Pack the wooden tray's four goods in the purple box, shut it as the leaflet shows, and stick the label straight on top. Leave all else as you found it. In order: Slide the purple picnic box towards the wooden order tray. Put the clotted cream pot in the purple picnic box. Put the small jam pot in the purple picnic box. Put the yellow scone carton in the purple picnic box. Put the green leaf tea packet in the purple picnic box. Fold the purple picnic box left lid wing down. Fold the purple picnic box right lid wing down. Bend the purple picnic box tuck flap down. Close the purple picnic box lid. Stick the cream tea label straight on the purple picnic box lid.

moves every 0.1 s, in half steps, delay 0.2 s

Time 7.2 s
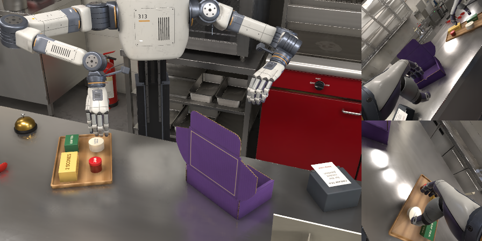C531 R432707572498599516515516402077t515501625i521593626m504593625r488594622l472595607e353632616 L569679572486596476576526560054t515487624i521419626m504419625r488418622l472416609e610665671

R484514506 L463522473501538488500
L463524473498538489500
L463524473494538490500
L463522475492538490500
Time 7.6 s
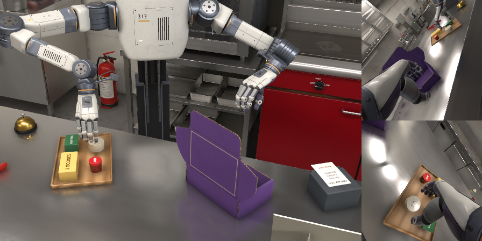C531 R427711574497599517515517403077t515501625i521593626m504593625r488594622l472595607e351634619 L562683567488597479589519541054t515487624i521419626m504419625r488418622l472416609e604670657

R500500500 L461520474490538491500
L461520474490538491500
L463522475490538491500
L465522475490538491500
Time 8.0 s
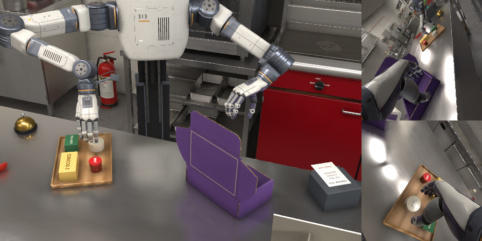C531 R428711574497599517515517403077t515501625i521593626m504593625r488594622l472595607e351634619 L554687562489597477598515513054t515487624i521419626m504419625r488418622l472416609e598672646

L463522475490538491500
L463520475489538493500
L461522474489538493500
L463522475490538491500
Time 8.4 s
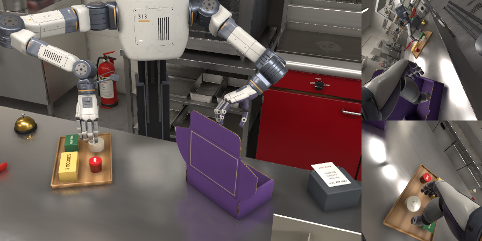C531 R428711574497599517515517403077t515501625i521593626m504593625r488594622l472595607e351634619 L546692556487595472598508482054t515487624i521419626m504419625r488418622l472416609e590672636

L463522475488538491500
L463522475488538491500
L465522475490538491500
L463520475490538491500
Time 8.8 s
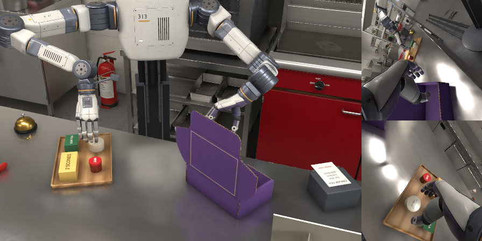C531 R428711574497599517515517403077t515501625i521593626m504593625r488594622l472595607e351634619 L538697550484594469590500456054t515487624i521419626m504419625r488418622l472416609e582671627

L463522475490538491500
L466520478491534494500
L475514484493526494500
L484510490495516497500
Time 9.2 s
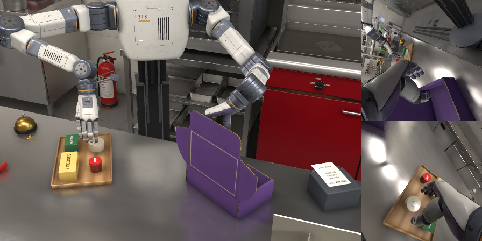C531 R428711574497599517515517403077t515501625i521593626m504593625r488594622l472595607e351634619 L531701546481593467576493436054t515487624i521419626m504419625r488418622l472416609e573668618

L493504494497508497500
hold
hold
hold
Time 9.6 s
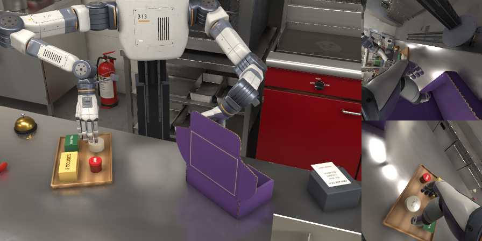C531 R428711574497599517515517403077t515501625i521593626m504593625r488594622l472595607e351634619 L528703544480592466569489428054t515487624i521419626m504419625r488418622l472416609e570667616

L502522500t500495500i500505500m500505500r500505500l500505500
L504542501
L504556501502502500500t500495500i500505500r500505500l500505500
L503552497t500496500i500506500m500504500r500505500l500505500
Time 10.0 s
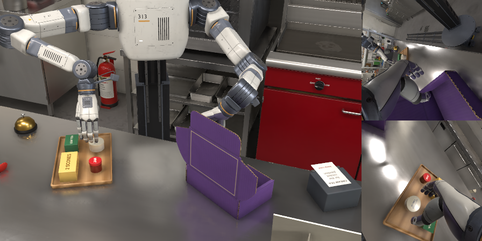C531 R427711574497599517515517403077t515501625i521593626m504593625r488594622l472595607e351634619 L529707544480592466569489428047t515484624i521422626m504423625r488422622l472420609e570669617

L502548499500502500500t500496500i500506500m500504500r500505500l500505500
L502536500t500496500i500506500m500504500r500505500l500505500
L500520500t500496500i500506500m500504500r500505500l500505500
Lt500496500i500506500m500504500r500505500l500505500
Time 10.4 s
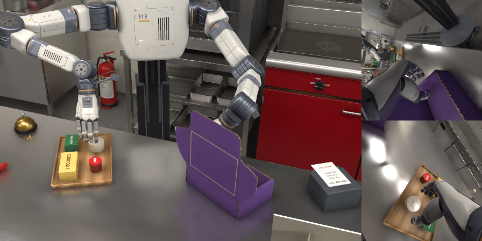C531 R427711574497599517515517403077t515501625i521593626m504593625r488594622l472595607e351634619 L529716544480592467568489427037t515480624i521429626m504427625r488428622l472426609e568672617

Lt500496500i500506500m500504500r500505500l500505500
Lt500496500i500506499m500504500r500505500l500505500
Lt500496500i500506499m500504500r500505500l500505500
Lt500496500i500505500m500504500r500505500l500505500
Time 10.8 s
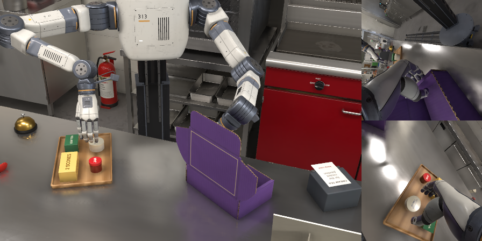C531 R428711574497599517515517403077t515501625i521593626m504593625r488594622l472595607e351634619 L529717543480592467568489427027t515476624i521436626m504432625r488433622l472432609e568672617

Lt500496500i500504500m500504500r500505500l500505500
Lt500495500i500504500m500504500r500505500l500505500
L498500501t500495500i500505500m500504500r500505500l500505500
L484500506500494500500t500495500m500504500r500505500l501505500e509502506
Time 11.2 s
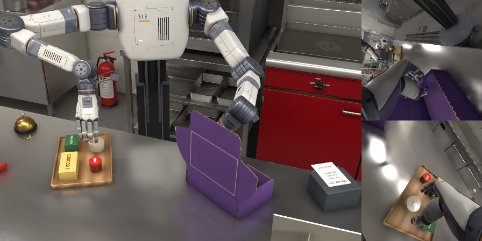C531 R428711574497599517515517403077t515501625i521593626m504593625r488594622l472595607e351634619 L529717543480592467568489427017t515471624i521442625m504437625r488439622l472438609e568672617

L468500513500486500500t500495500i500505500m500504500r500505500l501505500
L446500520500480500500t499500500i500501500m500504501r500506500l500505500
L428500526500474500500t500500499m500504500
L417500529500470500500m500505500r500501499l500502500
